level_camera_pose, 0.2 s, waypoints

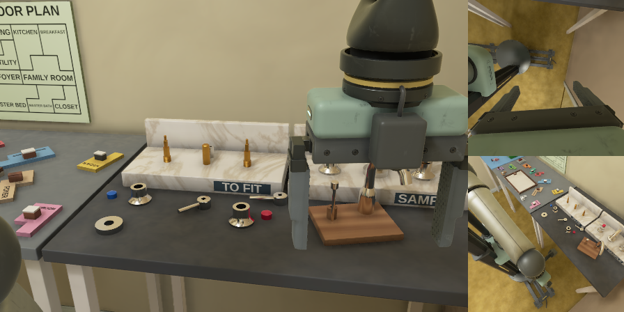R 111 209 322, 0 100 0, 100 0 -1, 110. Base. Camera 460, -1 39 92, 100 3 0
R528552330500600500600500499110 B500500500

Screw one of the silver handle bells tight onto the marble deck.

R525556342500600500599500511110
